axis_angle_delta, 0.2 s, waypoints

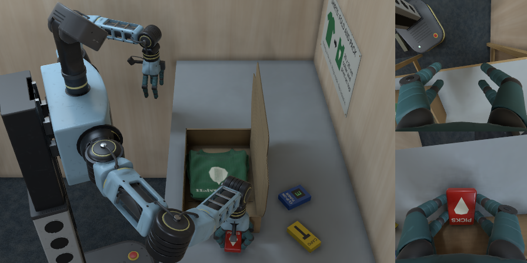R 391 -337 28, 0 -1 -100, -90 43 0, 44, tips 19 -30 130, 19 31 131, -19 31 131, -19 -30 131. L 343 330 153, 0 0 -100, 51 86 0, 69, tips 18 42 131, 19 -42 131, -19 -43 131, -19 43 131. Base. Camera 6 -1123 1222, 25 71 -66, 94 -34 -1

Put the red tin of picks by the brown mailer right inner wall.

right position: 0.0 -0.1 0.7; rotation: -0.58 0.81 0.14 0.2; gripper: 3.0; thumb: 0.0 1.3 -0.3; index: 0.0 -2.1 -0.6; middle: 0.0 -2.1 -0.6; ring: 0.0 1.9 -0.5
left position: 0.0 0.0 0.0; thumb: 0.0 -0.1 0.0; index: 0.0 0.0 0.0; middle: 0.0 0.0 0.0; ring: 0.0 0.0 0.0
base: 0.0 0.0 0.0
